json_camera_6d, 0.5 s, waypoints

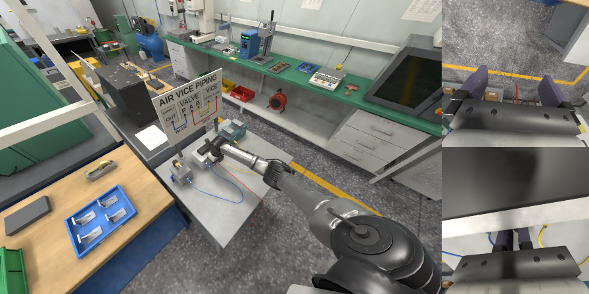R -36 84 909, -11 55 82, 69 -56 47, 12. L -405 321 147, 0 64 77, 69 -56 47, 94. Base. Camera 1652, 0 -64 -77
{"right": {"position": [-0.036, 0.084, 0.909], "rotation": [-0.717, -0.620, 0.317, 0.687, -0.555, 0.468], "gripper": 0.012}, "left": {"position": [-0.405, 0.321, 0.147], "rotation": [-0.727, -0.525, 0.442, 0.686, -0.557, 0.468], "gripper": 0.094}, "base": [0.000, 0.000, 0.000]}

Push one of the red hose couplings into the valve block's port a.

{"right": {"position": [-0.035, 0.084, 0.907], "rotation": [-0.717, -0.623, 0.313, 0.687, -0.555, 0.469], "gripper": 0.001}, "left": {"position": [-0.404, 0.321, 0.147], "rotation": [-0.727, -0.525, 0.442, 0.687, -0.556, 0.468], "gripper": 0.094}, "base": [0.000, 0.000, 0.000]}
